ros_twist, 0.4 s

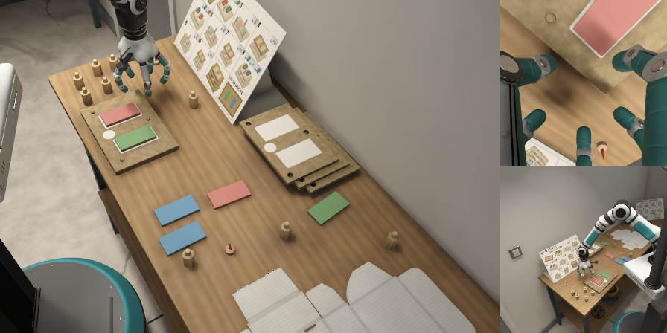R 417 392 86, 0 0 -100, -19 98 0, 79, tips 0 -56 147, 56 -18 147, 26 35 147, -25 35 147, -51 -16 147. Base. Camera 492 -687 984, 14 62 -77, 98 -18 4

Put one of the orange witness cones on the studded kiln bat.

twist: {linear: {x: 0.063, y: 0.276, z: -0.001}, angular: {x: 0.00, y: 0.00, z: -0.30}}
gripper: {position: 0.053}
thumb: {thumb_x: 0.000, thumb_y: 0.034, thumb_z: 0.000}
index: {index_x: -0.032, index_y: 0.010, index_z: 0.000}
middle: {middle_x: -0.010, middle_y: -0.014, middle_z: 0.000}
ring: {ring_x: 0.010, ring_y: -0.014, ring_z: 0.000}
little: {little_x: 0.033, little_y: 0.010, little_z: 0.000}
cmd_vel: {linear: {x: 0.000, y: 0.000}, angular: {z: 0.000}}
